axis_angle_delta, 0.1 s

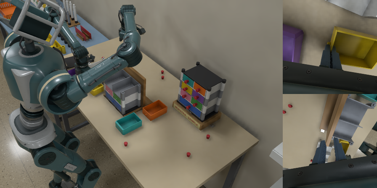R 490 -51 298, 0 1 -100, -86 -51 0, 20. L 316 155 26, 0 0 -100, 10 -100 0, 2. Base. Camera -220 -1079 1088, 46 59 -66, 80 -60 2

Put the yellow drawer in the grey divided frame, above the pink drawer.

left position: 0.0 0.0 1.4; rotation: -0.81 -0.47 0.34 0.1; gripper: 0.0
base: 0.0 0.0 0.0
